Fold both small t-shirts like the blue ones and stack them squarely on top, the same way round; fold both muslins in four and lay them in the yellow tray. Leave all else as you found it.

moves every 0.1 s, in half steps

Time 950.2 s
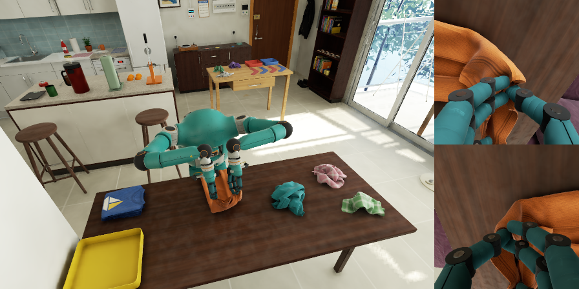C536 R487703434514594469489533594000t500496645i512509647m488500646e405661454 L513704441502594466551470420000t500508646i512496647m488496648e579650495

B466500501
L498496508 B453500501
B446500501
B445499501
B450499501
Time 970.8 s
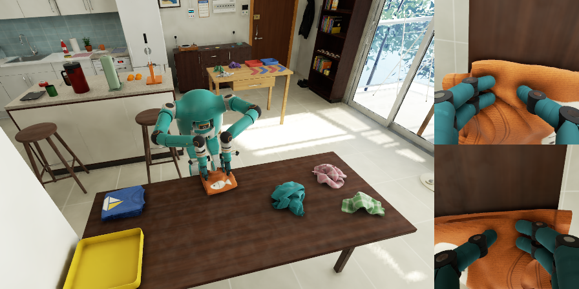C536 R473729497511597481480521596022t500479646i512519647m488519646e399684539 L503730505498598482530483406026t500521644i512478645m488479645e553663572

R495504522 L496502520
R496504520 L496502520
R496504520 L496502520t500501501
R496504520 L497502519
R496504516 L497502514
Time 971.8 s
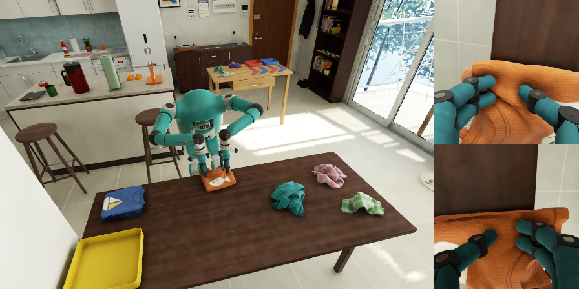C536 R471729503511597481480521596023t500479646i512519647m488519647e396685539 L502730511498598482530483406027t500522645i512478646m488479645e556662574

hold
hold
hold
hold
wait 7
L500498500
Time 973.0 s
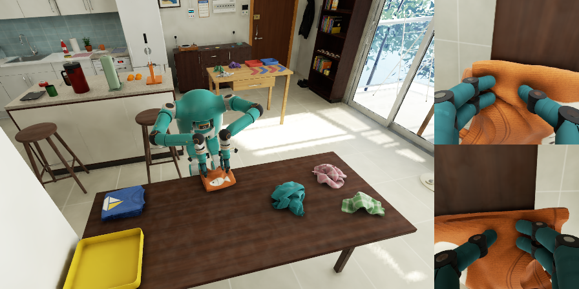C536 R471729503511597481480521596023t500479646i512519647m488519647e396685539 L502730511498598482530483406027t500522645i512478646m488479645e556662574

R499494502 L500488500
R499482502 L500476500
R499474502m500501501 L499470502m500499501
R499472502i500501500m500499500 L499470502
R499482502i500498499 L499480502t500505500i500496501m500496501
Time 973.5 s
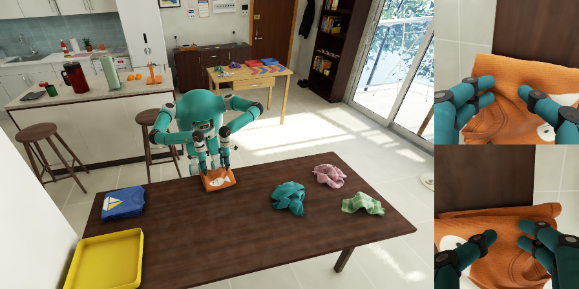C536 R471724503511598481480521596025t500479646i512523648m488520647e396683539 L502724512498598482530483406028t500523645i512478646m488477646e556660575

Ri500497499 Lt500508500i500493501m500494500
Ri500497499 Lt500507500
Li500496500
hold
hold
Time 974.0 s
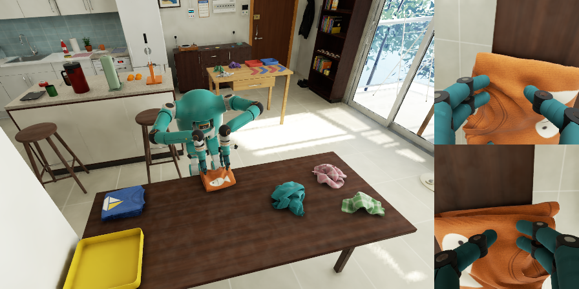C536 R471723504511598481480521596023t500479646i512520647m488519647e396683539 L502723512498598482530483406042t500530646i512471647m488472646e556659575

hold
R498492517489500499500t500494500i500506500m500507500 L496492516489502496500t500507500i500494500m500493500
R494484536480500496500t500485500i500515500m500515500 L491484534478506490500t500515500i500485500m500485500
R493480546475500495500t500478500i500523500m500523500 L489480542474508490500t500518500i500482500m500482500
R494480545477502496500t500477500i500524500m500523500 L487480541474508490500m500486500
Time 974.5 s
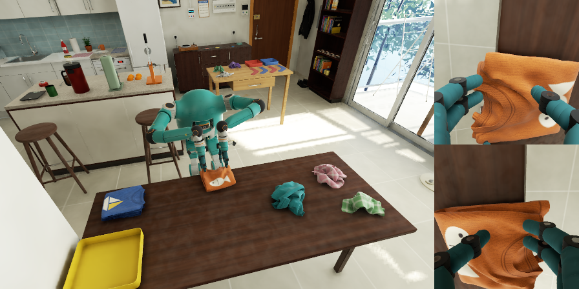C536 R470720510513594469481533592047t500467646i512531647m488532647e391682539 L500720517502595469525469408065t500542646i512460647m488460647e560655578

R494482540477502496500 L489482540474508490500e514474519
R494484540476500498500m500509499 L489484540474508490500e507476516
R493496546474500497500 L489498540474506490500e506486510
R492510548473500494500i500501500 L490512543474502493500e501496503
R492520548473500494500 L490518543473500494500
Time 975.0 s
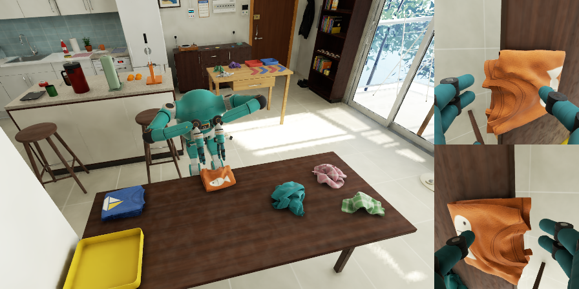C536 R468718521517584448483555582079t500451646i512548647m488548647e386683540 L497718528508584446517446418079t500549646i512452647m488452647e562651582

R491520545475500495500 L490520543473500494500
R492522548475500495500 L490522543473500494500
R493522546472500496500 L489524540473500494500
R495534534472500496500 L493534530473500492500
R497546519473500494500 L496546520473500492500e458544463
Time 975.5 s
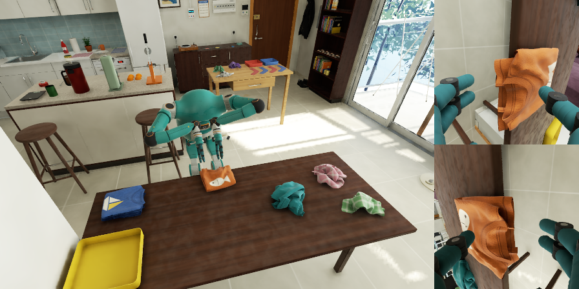C536 R466724532520567428486574566080t500451646i512548647m488548646e388689540 L495725538512567427513426434080t500549646i512452647m488452647e557657576

R497552514473498494500 L497552514473500494500e456554464
R495548513473498494500 L496548511475500495500
R500528509483500498500 L498528508483500498500
R501512503
hold
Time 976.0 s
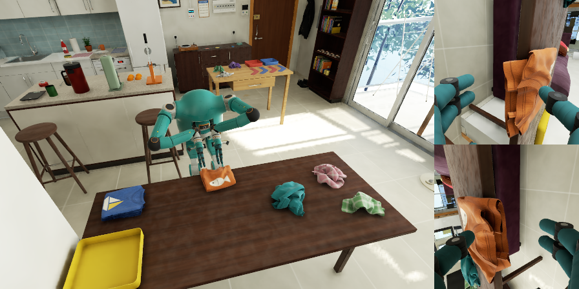C536 R466733534522553418489585552080t500451646i512548647m488548646e390698542 L494733540514553416511415449080t500549646i512452647m488452647e550668570

hold
R499502497t500496500i500504500m500504500 L500504496t500504500i500496500m500496500
R500504496 L501508494t500509500i500491500m500491500
R501506494t500496500 L501510494
R501506494 L500508496
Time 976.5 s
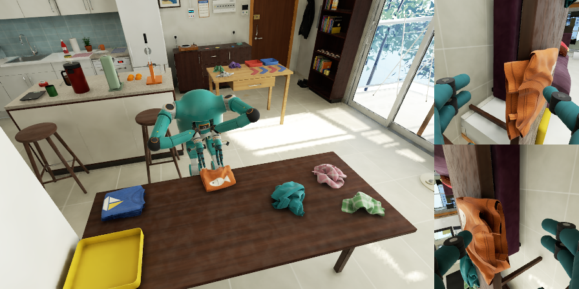C536 R466734533522553418489585552086t500448646i512551647m488551647e390698542 L494735539514553416511415448093t500556646i512446647m488445647e550668570

R501506494 L498508495
R500506496 L498508495
R500506496 L501508494
R502504492 L502508492
R504502480 L503504481
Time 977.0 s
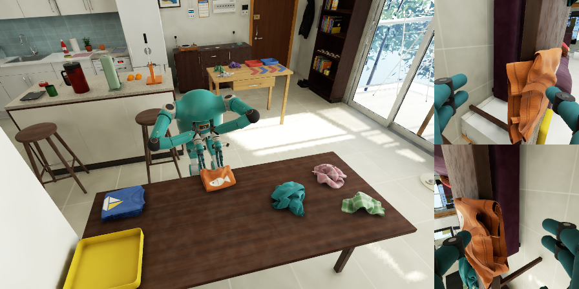C536 R466736532522553418489585552088t500447646i512552647m488552647e389699542 L494737537514553416511415448097t500558646i512444647m488444647e550670570

R506500469 L506502469
R506500464 L509500464e511484506
R506500464 L509500464
R506500464 L509498464
R509500464 L506500464
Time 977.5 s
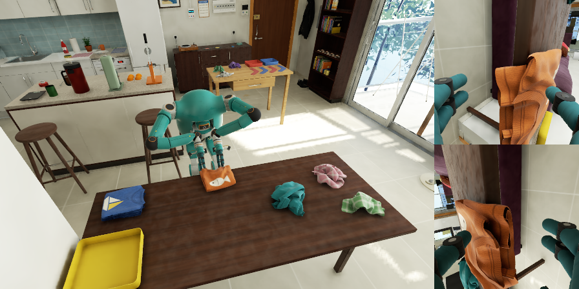C536 R468736523522553418489585552088t500447646i512552647m488552647e387697542 L496737528514553416511415448097t500558646i512444647m488444647e553668571

R509500464 L506500464
R507500463 L509500464
R506500464 L509500464e501492503
R507500467 L507500467
R504500480 L504500480
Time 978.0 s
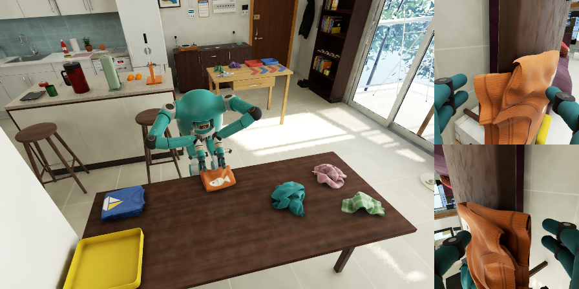C536 R470736513522553418489585552088t500447646i512552647m488552647e386695542 L498737519514553416511415448097t500558646i512444647m488444647e554666572

hold
hold
hold
hold
R500498500t500507500i500496500m500496500 L500498500t500494500i500504500m500504500
Rt500508500i500495500m500495500 L500496500t500493500m500505500
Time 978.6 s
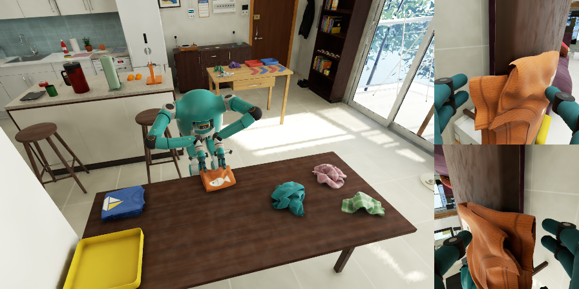C536 R470736512522553418489585552083t500450646i512550647m488550646e386694542 L499737518514553416511415448093t500555646i512445647m488445647e554667572

R499496502t500506500m500495500 L499494497t500494500i500504500
R499494502t500502500i500495500m500495500 L499494497t500498500i500505500m500505500
R499494502i500495500m500495500 L500494500m500505500
R501496503i500495500m500495500 L499494502t500499500i500505500m500505500
R501496503t500502500i500495500m500495500 L499494502t500498500i500505500m500505500
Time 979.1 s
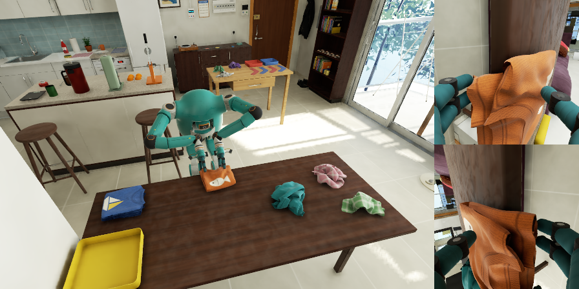C536 R470735513522553418489585552073t500453646i512543647m488543646e385694542 L498735518514553416511415448082t500551646i512451647m488452647e554666573

R500494500t500503500i500495500m500495500 L499494502t500497500i500505500m500505500
R500494500t500503500i500495500m500495500 L501494503t500496500i500505500m500505500
R499494502t500504500i500495500m500495500 L501494503t500496500i500505500m500505500
Rt500505500i500495500m500495500 L499494502i500505500m500505500
R499496502i500495500m500495500 L499494502t500497500i500505500m500505500
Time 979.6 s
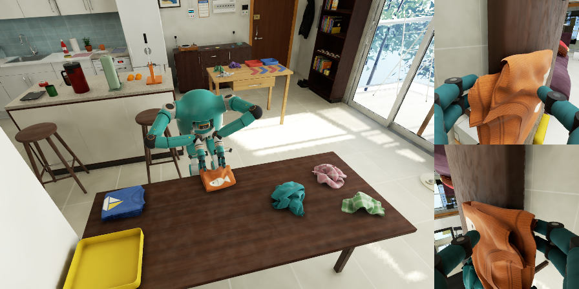C536 R470733513522553418489585552060t500459646i512536647m488536646e385693541 L498734518514553416511415448071t500547646i512458647m488459647e555665573

R499496502t500505500i500495500m500495500 L499494502t500497500i500505500m500505500
R499494502t500505500i500495500m500495500 Lt500496500i500505500m500505500
Rt500505500i500495500m500495500 L499496502t500495500i500505500m500505500
Rt500505500i500495500m500495500 Lt500495500i500505500m500505500
R501500503t500505500i500495500m500495500 L501498503t500495500i500505500m500505500
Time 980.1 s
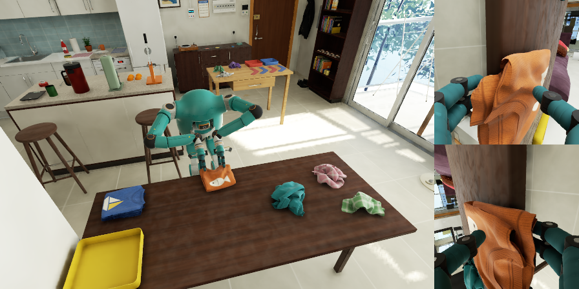C536 R470732513522553418489585552047t500466646i512529647m488529647e385693541 L498733519514553416511415448058t500541646i512465647m488466647e555664573

Rt500505500i500495500m500495500 L501498503t500495500i500505500m500505500
R501498503t500506500i500495500m500495500 L499498502t500495500i500505500m500505500
R499498502t500506500i500495500m500495500 L498498504t500495500i500505500m500505500
Rt500506500i500495500m500495500 Lt500495500i500505500m500505500
R499500502t500506500i500495500m500495500 L499498502t500495500i500506500m500505500
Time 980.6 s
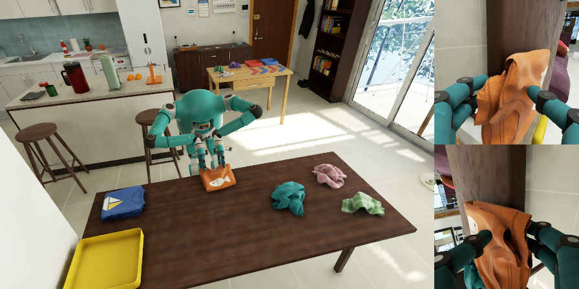C536 R470732514522553418489585552031t500474646i512522647m488522647e385693541 L498732519514553416511415448044t500533646i512472647m488473647e555664573

Rt500506500i500495500m500495500 L499498502t500495500i500505500m500505500
R499500502t500506500i500495500m500495500 L501498503t500495500i500506500m500505500
R498498504t500506500i500495500m500495500 L501498503t500495500i500506500m500505500
Rt500506500i500495500m500495500 L499498502t500495500i500506500m500505500
R500500500t500506500i500494500m500495500 L499500502t500495500i500506500m500505500
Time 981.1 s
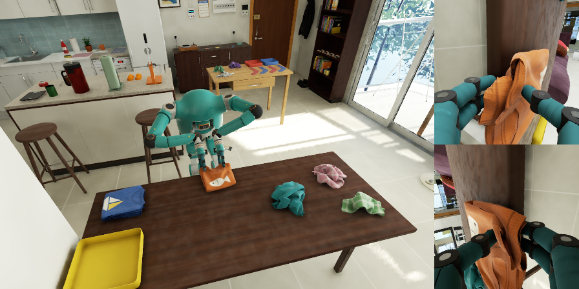C536 R469732515522553418489585552016t500483646i512516647m488516647e385693541 L498732520514553416511415448029t500526646i512480647m488480647e555664573

Rt500506500i500494500m500495500 Lt500495500i500506500m500505500
R500502500t500506500i500494500m500495500 Lt500495500i500506500m500505500
Rt500506500i500494500m500495500 L500502500t500495500i500506500m500505500
R500502500t500507499i500494499m500494499 Lt500495500i500506500m500505500
R500502500t500508499i500493499m500494500 L500502500t500495500i500506500m500505500
